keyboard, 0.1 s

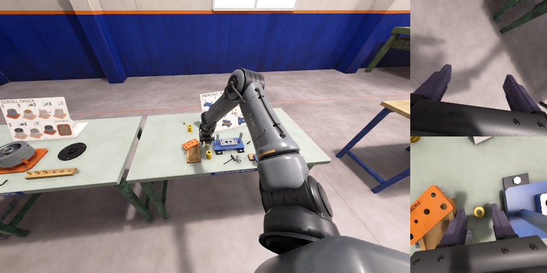R 7 681 667, -4 94 34, 99 0 11, 44. L -356 761 -76, -15 94 30, 61 -16 78, 94. Base. Head -73 43. Camera 1604, 0 68 73, 100 0 0

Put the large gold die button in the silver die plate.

R> a1 f6 w2
